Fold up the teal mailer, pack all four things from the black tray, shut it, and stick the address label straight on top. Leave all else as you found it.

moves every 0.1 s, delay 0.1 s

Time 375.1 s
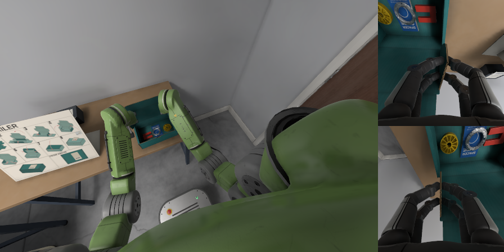C558 R471655372480582554406499467000t519493647i518507647m482506647r482492646e525636285 L422655351476582552410501457000t519514646i518499645m482492646r482506646e446635251

R505511487515499507500 L506512487515500506500
R505512488515500506500 L505513488515500506500
R504513488515500506500 L505515489515500507500
R504517488515500506500t500513494i500483492m500484492r500517492 L505518488515500507500
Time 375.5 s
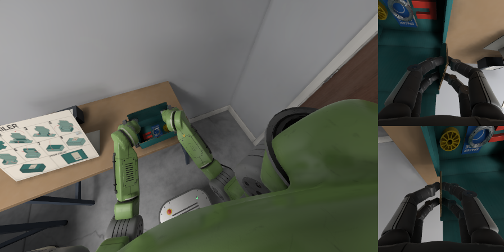C558 R473658368473565571406497467000t519493647i518506647m482506647r482492647e535643270 L424658347469565569410503457000t519513646i518500644m482492646r482506646e449643234

R504521488515500506500 L505523488514501506500
R505524489514499505500 L504525489513501506500
R505526491513498504500 L504527491512501506500
R504527493511498503500 L503526493511502506500
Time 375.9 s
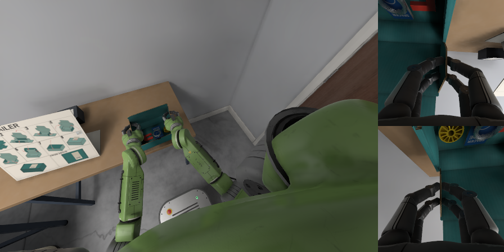C558 R474662365467544584406497465000t518493647i518506647m482506647r482492647e545647260 L425662344463544582409503458000t518513646i518500644m482493646r482507646e450646219

R504526494510499502500 L503525493509502506500
R505524494510499502500 L503523493508502506500
R505523494509498501500 L503522494507502505500
R502514498506499501500i500484491m500483491r500515492 L501514497505501504500
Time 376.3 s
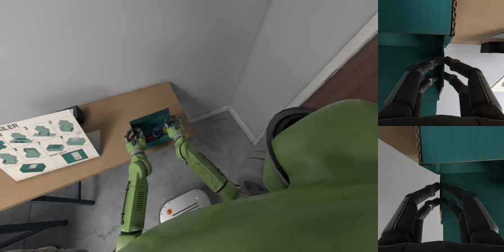C558 R475668362464527589407499463000t519494647i518505647m482506647r482492646e552648253 L426668341463527589408502461000t519511646i518497646m482495645r482508646e450648210

R500509500502500500500 Lt500492496i500516491r500484492
Ri500485492 Li500518490
R499503502500500499500
hold
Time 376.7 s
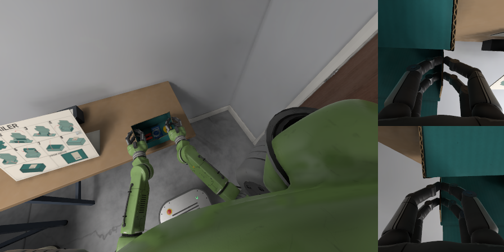C558 R475670361463524590408499462000t519495646i518505646m482505646r482492646e553648252 L427670341462523590408501461000t519511646i518497646m482495645r482508646e449648208

hold
R500496502496501498500 L499497501495500498500
R499490503491501496500 L498491502491500496500
R497486505488500494500 L498487505488500494500i500519489r500484493
R496486506486500493500 L498487507486500493500
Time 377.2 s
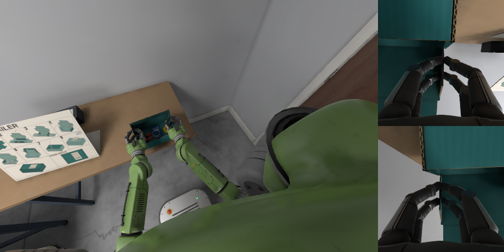C558 R475669361464528589407499462000t520495646i518505646m482506646r482492646e553647252 L426668341463527589408502461000t519511646i518497646m482495645r482508646e450647209

R495486507486500493500 L498487508485500493500
R495486508486500493500 L498487509485500493500
R495486509485500493500 L498487510485501493500
R494487509485500493500 L497488510484501493500
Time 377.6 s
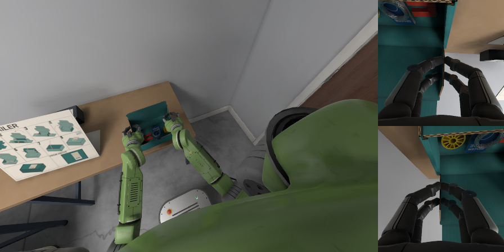C558 R474663364467549581407501462000t520495646i518505646m482505646r482491646e545646259 L425664344466548581408503460000t519512646i518498646m482495645r482509646e450646219

R495488510487500494500m500484492 L496489510485500494500
R496489509489500494500 L496490509487500495500
R498493505493500496500 L498493505492500497500
R499496501
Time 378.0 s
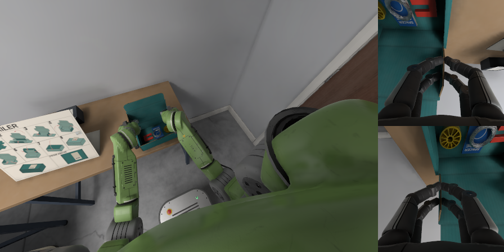C558 R472659367473568568408501462000t520496646i518505646m482504646r482490646e535643271 L424660347473567569408503460000t519512646i518498646m482495645r482509646e449643233

Lm501511495
hold
Rt499509495i500485492 Lt500493498i500514492m500508497r500488495
Rt499505497i500490495m500491495r500513495 Lt500498499i500505498m500503499r500496499
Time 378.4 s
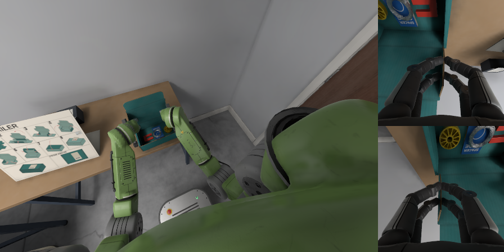C558 R471658368474571565408501462000t519496646i518505646m482504646r482490646e533642272 L424658348474571566408503461000t519512646i518498646m482495645r482509646e449642235

Rt499496499i500501498m500502498r500503498 Lt500501500i500499500m500499500r500501500
Rt499491501i500508501m500509501r500497500
Rt499491501i500509501m500510501r500496500 L499500499t500501500i500498500m500498500r500501500
Lt500501500i500498500m500498500
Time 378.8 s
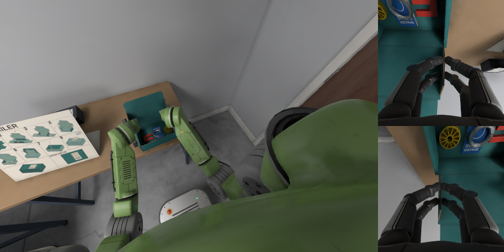C558 R471658368474571565408501462000t519492645i518506645m482507645r482488647e533642272 L424659348474571566408503460002t519514646i518497646m482494645r482511647e449642235

Rt500497500 Lt500501499r500501499
Rm500501500r500501499 Lr500500499
hold
Rr500502499
